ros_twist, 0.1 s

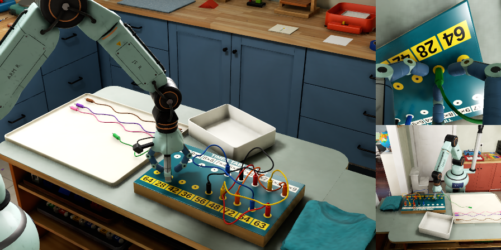R 374 -261 851, 0 0 -100, 83 56 0, 33, tips 0 -25 132, 22 12 132, -22 12 132. Base. Camera -552 -984 1669, 71 50 -49, 57 -82 -2

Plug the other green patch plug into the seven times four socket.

twist: {linear: {x: 0.000, y: 0.001, z: 0.112}, angular: {x: 0.00, y: 0.00, z: 0.00}}
gripper: {position: 0.034}
thumb: {thumb_x: 0.000, thumb_y: 0.000, thumb_z: 0.000}
index: {index_x: 0.000, index_y: 0.000, index_z: 0.000}
middle: {middle_x: 0.000, middle_y: 0.000, middle_z: 0.000}
cmd_vel: {linear: {x: 0.000, y: 0.000}, angular: {z: 0.00}}
